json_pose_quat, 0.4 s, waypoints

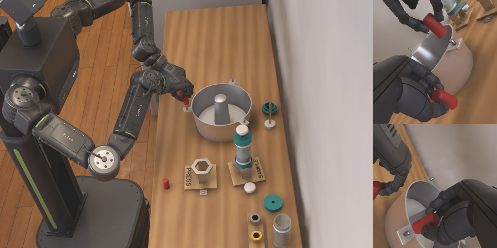R 506 56 977, 24 8 -97, 66 72 22, 14, tips 13 26 105, 20 52 105, 5 52 105, -9 35 47, -18 35 43. L 467 147 913, 24 -1 -97, -90 38 -23, 13, tips 12 -25 105, 20 -52 105, 5 -48 105, -9 -36 47, -18 -35 42. Camera 871 -1217 2223, -20 66 -72, 98 18 -10
{"right": {"position": [0.506, 0.056, 0.977], "rotation": [0.097, 0.367, 0.921, 0.081], "gripper": 0.014, "thumb": [0.013, 0.026, 0.105], "index": [0.020, 0.052, 0.105], "middle": [0.005, 0.052, 0.105], "ring": [-0.009, 0.035, 0.047], "little": [-0.018, 0.035, 0.043]}, "left": {"position": [0.467, 0.147, 0.913], "rotation": [0.100, -0.553, 0.824, -0.072], "gripper": 0.013, "thumb": [0.012, -0.025, 0.105], "index": [0.020, -0.052, 0.105], "middle": [0.005, -0.048, 0.105], "ring": [-0.009, -0.036, 0.047], "little": [-0.018, -0.035, 0.042]}}

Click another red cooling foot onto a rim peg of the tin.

{"right": {"position": [0.506, 0.056, 0.966], "rotation": [0.081, 0.366, 0.925, 0.064], "gripper": 0.000, "thumb": [0.014, 0.039, 0.101], "index": [0.019, 0.045, 0.103], "middle": [0.005, 0.046, 0.103], "little": [-0.018, 0.035, 0.042]}, "left": {"gripper": 0.001, "thumb": [0.013, -0.035, 0.102], "index": [0.019, -0.046, 0.103], "middle": [0.005, -0.045, 0.103], "ring": [-0.009, -0.037, 0.047]}}
